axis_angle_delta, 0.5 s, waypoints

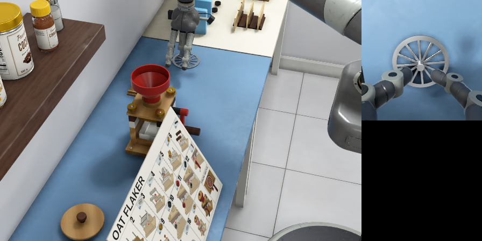R 724 -343 54, 0 0 -100, -10 100 0, 26, tips 0 -26 176, 30 125 157, 0 23 178, -30 125 157. Base. Camera 159 1089 1098, 28 -68 -67, -93 -38 -1

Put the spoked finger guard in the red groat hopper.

position: 0.1 -0.1 -2.6; rotation: -0.51 -0.84 0.15 0.2; gripper: 2.6; thumb: 0.0 0.0 0.0; index: 0.0 0.0 0.0; middle: 0.0 0.0 0.1; ring: 0.0 0.0 0.0
base: 0.0 0.0 0.0
